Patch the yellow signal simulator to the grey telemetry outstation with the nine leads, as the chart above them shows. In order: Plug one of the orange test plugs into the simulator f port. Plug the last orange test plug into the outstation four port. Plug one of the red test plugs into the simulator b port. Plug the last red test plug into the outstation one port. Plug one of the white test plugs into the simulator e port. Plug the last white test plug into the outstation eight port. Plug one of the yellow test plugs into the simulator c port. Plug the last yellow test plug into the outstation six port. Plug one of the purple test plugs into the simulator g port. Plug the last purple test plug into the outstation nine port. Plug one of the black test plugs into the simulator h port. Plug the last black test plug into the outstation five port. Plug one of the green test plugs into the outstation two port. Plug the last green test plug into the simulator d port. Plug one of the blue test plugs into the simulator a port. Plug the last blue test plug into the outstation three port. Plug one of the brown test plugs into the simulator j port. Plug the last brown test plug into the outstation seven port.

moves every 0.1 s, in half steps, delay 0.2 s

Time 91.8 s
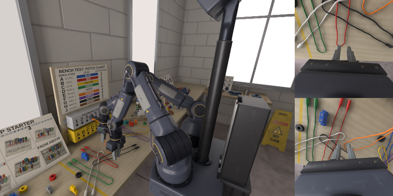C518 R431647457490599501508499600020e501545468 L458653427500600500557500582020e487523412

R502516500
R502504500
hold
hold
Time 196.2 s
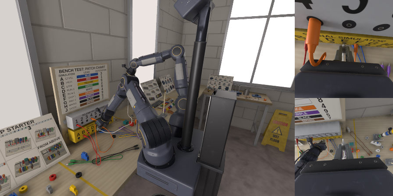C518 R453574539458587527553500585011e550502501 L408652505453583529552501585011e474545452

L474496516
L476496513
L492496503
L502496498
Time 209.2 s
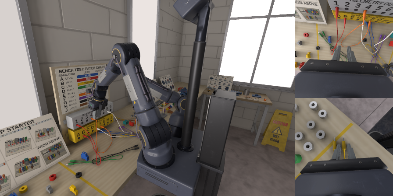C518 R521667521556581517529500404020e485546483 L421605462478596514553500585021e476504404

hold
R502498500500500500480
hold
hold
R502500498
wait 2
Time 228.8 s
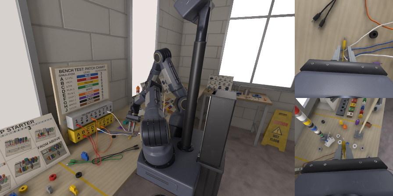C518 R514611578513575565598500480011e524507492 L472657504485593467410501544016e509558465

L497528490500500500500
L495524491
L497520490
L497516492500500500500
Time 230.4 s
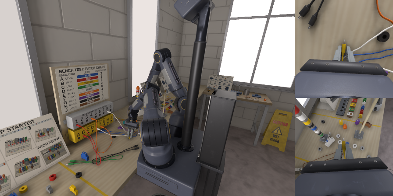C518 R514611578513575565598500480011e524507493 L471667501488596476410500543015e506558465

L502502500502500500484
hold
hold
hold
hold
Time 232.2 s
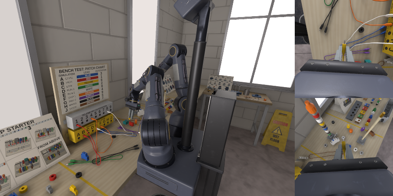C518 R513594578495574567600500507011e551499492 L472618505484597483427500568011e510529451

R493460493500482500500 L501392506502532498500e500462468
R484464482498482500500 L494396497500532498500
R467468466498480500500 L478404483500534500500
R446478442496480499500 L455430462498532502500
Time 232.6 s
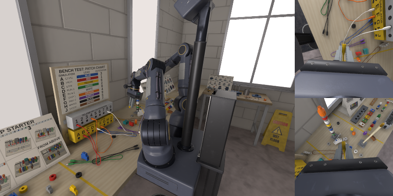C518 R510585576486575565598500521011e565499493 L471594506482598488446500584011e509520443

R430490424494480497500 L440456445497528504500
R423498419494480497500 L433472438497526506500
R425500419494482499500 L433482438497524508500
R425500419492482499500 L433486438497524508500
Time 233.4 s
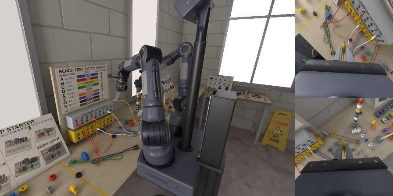C518 R480584545473581552589500546011e559498489 L444583483470595494482500598011e500505421

R427500419494482497500 L433488438499524508500
R425500419494482497500 L433488438499524508500
R425498417494482497500 L433490438501524508500
R425500417495482495500 L434490440501524508500
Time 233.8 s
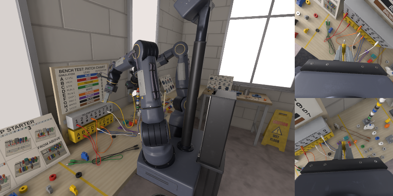C518 R463584528469584544582500558011e548498486 L429581470464593500501500600011e494501410

R425500419495480495500 L436488440501524506500
R427500421494482497500 L436488440501524506500
R427500421494482497500 L436488440501524508500
R429504420495482495500 L438488442501524508500
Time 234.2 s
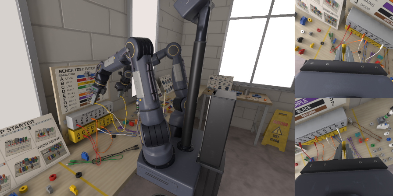C518 R444585508467588535572500570011e536500481 L412579455460591509522500598011e488499398

R429510422495482495500 L438488442501524508500
R430520424496482497500 L438488444503524508500
R432532426496484497500 L440488445503522506500
R437548432496484497500 L445488451503522506500
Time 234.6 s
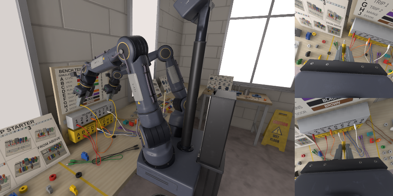C518 R429587493466590528563499578011e522505477 L400577444457589517537500593011e483499387

R446562442496486497500 L454488458503518506500
R456580459498490498500 L465490466501514506500
R466594472498492498500 L477492477501510504500
R480598488 L488496487500506502500
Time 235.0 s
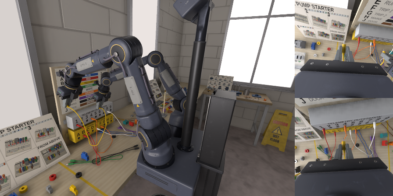C518 R416602480467592522554499584011e507514472 L389575434457587524550500587011e479500381

R488604498 L495496495
R491604505500498502500
R489604509
R484598514
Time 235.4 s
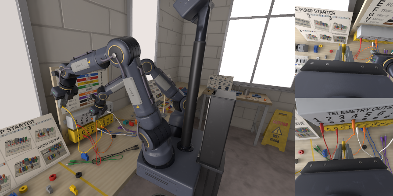C518 R412625478467592521553499585011e496525470 L386574432457586526552500585011e478501381

R478592517
R474578519
R476560517
R481542513
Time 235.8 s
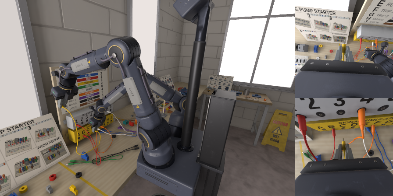C518 R407645482467592521552499585011e486540470 L386575432457586526552501585011e478501381

R491526507
R497510504
R500500502
hold
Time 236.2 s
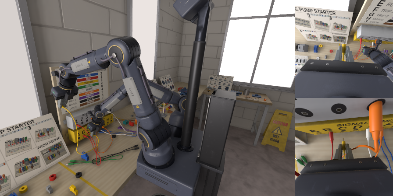C518 R404652484466592521552500585011e483546471 L387575432457587526552500585011e478501381

hold
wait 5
R504498501 L504498503
hold
hold
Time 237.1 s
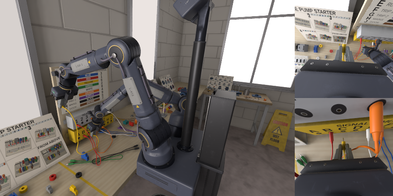C518 R404652484466592521552500585011e483546471 L387575432457587526552500585011e478501381

R502496502
hold
hold
R499498504505500507500
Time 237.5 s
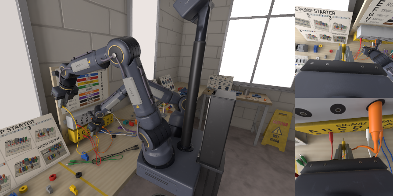C518 R404652484466592521552500585011e483546471 L387575433457587526552500585011e478501381

R495498507508500515500
R495498505511502519500 L504496499
R495498505511502519500
R495498505510500517500
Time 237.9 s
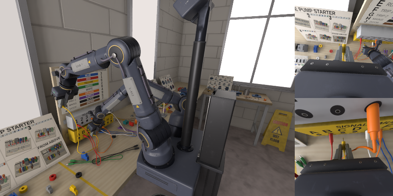C518 R403652485460588525553500585011e484546465 L387575433457587526552500585011e478501381

R495496507508500513500 L504498501
R495496507
R493498507
R493498507
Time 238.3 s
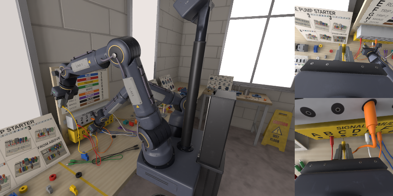C518 R401651486451581531553500585011e484547457 L387574433457587526552500585011e478501381

R495498505
hold
hold
hold
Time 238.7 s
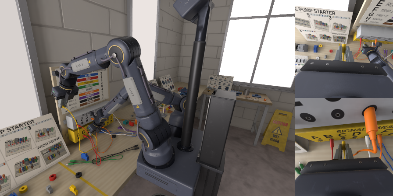C518 R400652487451582530553500585011e483548459 L387574433457587526552500585011e478501381

R495496507
R489496509
R487496512
R483496512
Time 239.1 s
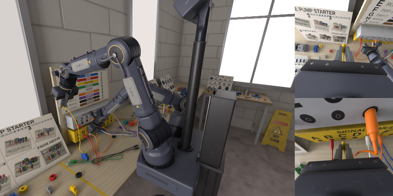C518 R399652487451582530553500585011e483549460 L387574433457586526552500585011e478501381

R482496514503500504500
R478496517
hold
R487496512
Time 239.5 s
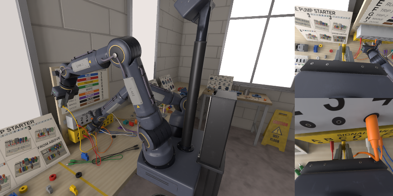C518 R397652488452582530553500585011e482550462 L387574432457586526552500585011e478501381

R497496504
R506496499
R508494499
R508494499
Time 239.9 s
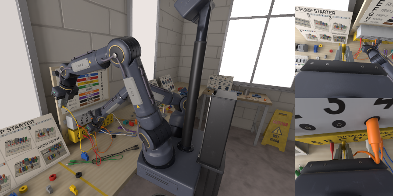C518 R397652488451582531553500585011e482550461 L387575433457587526552500585011e478501381

hold
hold
R504498499
hold
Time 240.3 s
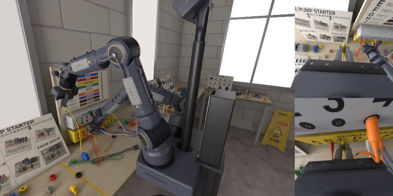C518 R397652488450581531553500585011e482549460 L387574433457587526552500585011e478501380

hold
hold
R502498500
hold
hold
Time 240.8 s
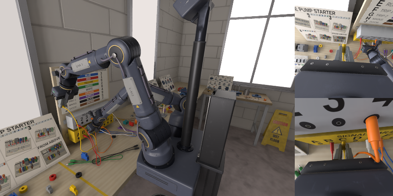C518 R397652488450581531553500585011e482550460 L387574433457587526552500585011e478501381

hold
R502498500500500500510
R502498500500500500509
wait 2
R504498501
R512484496
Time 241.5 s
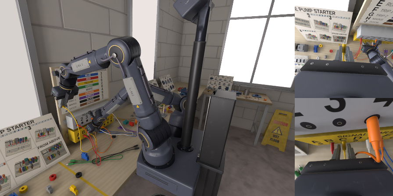C518 R397652488451581531553500585020e482550460 L387574433457587526552500585011e478501381

R523462491
R530436486
R528414484498500500500
R524400487
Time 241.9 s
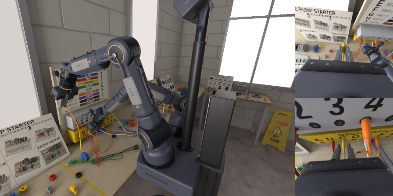C518 R401644486450581531553500585020e486542458 L387574433457587526552500585011e478501381

R521396491
R522398497500500498500 L510502515
R529404506 L523508535500502498500
R544420527497500496500 L536516562497502496500
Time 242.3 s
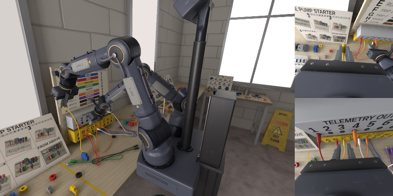C518 R405622484451581530553501585020e496526460 L387575434457587526552500585011e478501381

R561440549495500493500 L547522581497500496500
R573466565495500491500 L554526592497500496500
R576484569495500491500 L555526594497500496500
R578492571494500489500 L554526592499500496500
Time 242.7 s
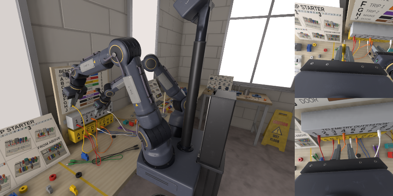C518 R419608495455585527553500585020e508514471 L398581453460588524553500585011e478501390

R578496571494500489500 L552526590499500496500
R578496573493500491500 L554526592497502496500
R576494573493500491500 L554524590497502496500
R578494571494500489500 L554526590499500496500
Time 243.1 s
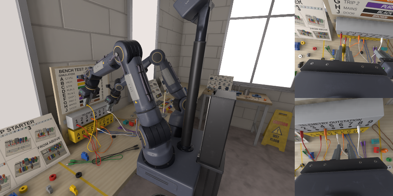C518 R434608509461589524552501585020e519508485 L408586470463590523553500585011e479503404

R578494571494500489500 L554526592499500496500
R576496571494502489500 L550528590497500496500
R578494571495502491500 L548532589497500496500
R576494569495500491500 L537544582499500496500
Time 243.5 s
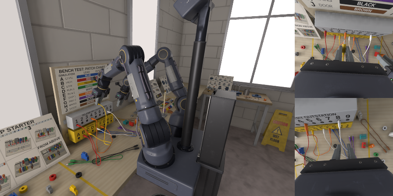C518 R453607527469593519553500585020e531506497 L420593493466592521552500585011e482508419

R575494567495500491500 L522562574499502496500
R564496560495500491500 L499580553
R555494549495500493500 L480590533
R543494537497500494500 L476586517
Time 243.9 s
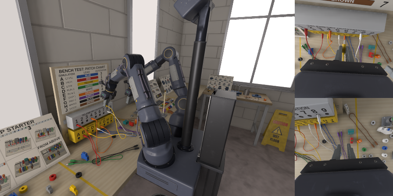C518 R467606540475595515553500585020e541505504 L424606507468593520553500585011e480518435

R532496526497500494500 L481576509
R518498514 L486558504
R506498503 L492542501
L498524498
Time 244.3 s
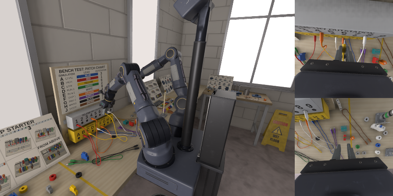C518 R474605547478597513553501585020e544506506 L420623511468592520553500585011e476528442

L500508498
hold
hold
hold
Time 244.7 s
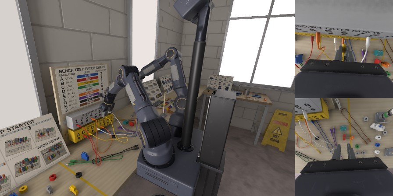C518 R474605547478597513553500585020e544506506 L419626511468592521553500585011e475530443

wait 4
R501498496 L499498494
R499498494
hold
L499498496
hold
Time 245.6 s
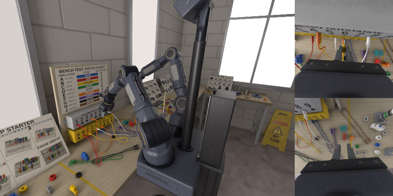C518 R474605547478597513553500585020e544506506 L419626511468592521553500585011e475530443

hold
L496500501500498498500
L488504504
L485506506498500498500
L485504506498500498500
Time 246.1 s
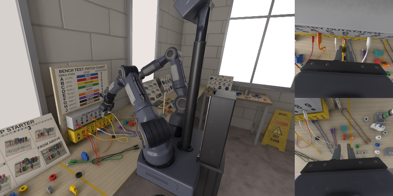C518 R474605547478597513553500585020e544506506 L417627511468593520553500585011e473531443

L489500506
L490498503
L490498503
L488498504
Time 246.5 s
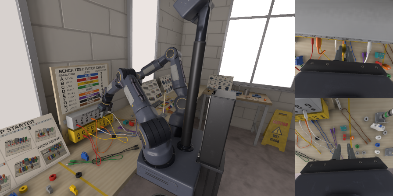C518 R474605547478597513553500585020e544506506 L415628513469593519552500585011e471535445

L488500504
L488500502
hold
hold
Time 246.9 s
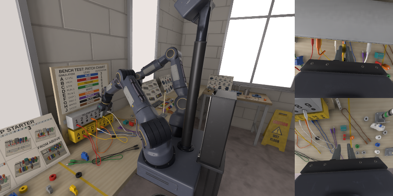C518 R474605547478597513553501585020e544506506 L415627513470594518553500585011e471535445

L499500496502500502500
L511500491
L518500486
L524500483
L513498488
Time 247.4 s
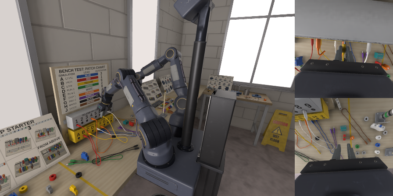C518 R473606547478597513553501585020e544506506 L416628512469593519553500585011e472533444

hold
hold
L502498498
hold
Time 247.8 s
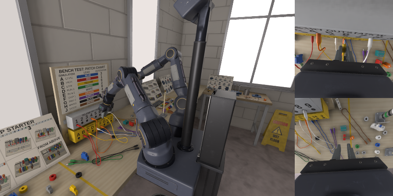C518 R474605547478597513553500585020e544506506 L418628511469593519553500585011e473532443

hold
hold
L494498503
L489498506
L489500506
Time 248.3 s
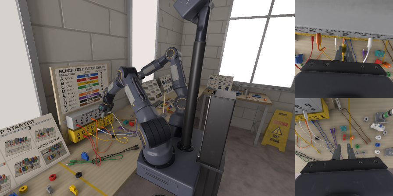C518 R474605547478597513553500585020e544506506 L418628511469593519553500585011e473532444

L491498505
L490498503
L490498503
L489500506
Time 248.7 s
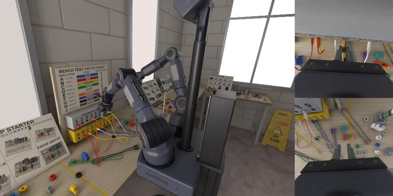C518 R474605547478597513553500585020e544506506 L416628513470593519553500585011e471534444

L489500506
L489500506
hold
hold
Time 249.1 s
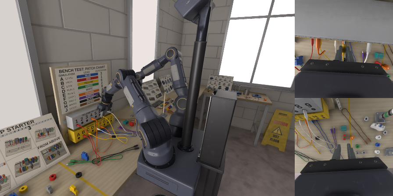C518 R474605547478597513553500585020e544506506 L415627513470594518552500585011e470536445

hold
L490500503
L492500501
L492498501
L494496499
hold
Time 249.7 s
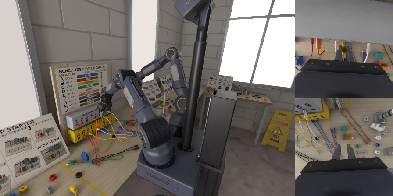C518 R474605547478597513553500585020e544506506 L415627513470594518553500585011e470535445

hold
L496496501
hold
L494498499
hold
L494496499
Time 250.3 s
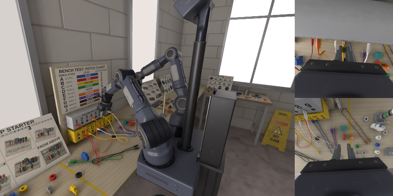C518 R474605547478597513553501585020e544506506 L415627513470594519553500585011e471535444

hold
L494494499
hold
L496492501
hold
L496494503
hold
L497494504
L497496504
hold
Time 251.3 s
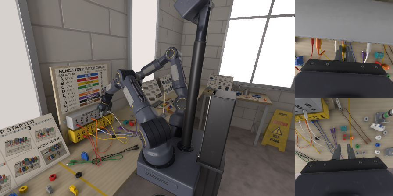C518 R474605547478597513553500585020e544506506 L415627513470594518552500585011e471535445

L497498504
L496500503
hold
L494500501
hold
L494502499
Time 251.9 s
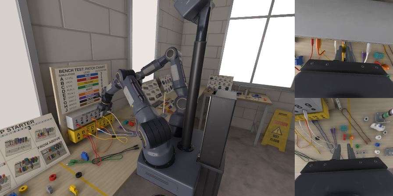C518 R474605547478597513553500585020e544506506 L415627513470594518552500585011e471535445

L494500497
L494498497
hold
L493496495
L493494495
L494492497
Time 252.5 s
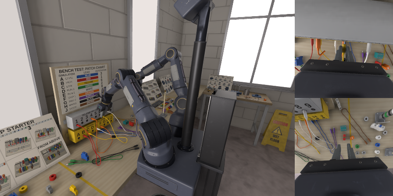C518 R474605547478597513553501585020e544506506 L415627513470594519553500585011e470535444

hold
L492490497
L494488499
L494488501
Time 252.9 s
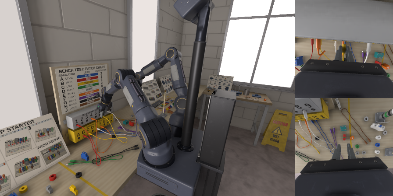C518 R474605547478597513553501585020e544506506 L415627513471594519553500585011e470535444

L494486503
hold
L497486504
L497486506
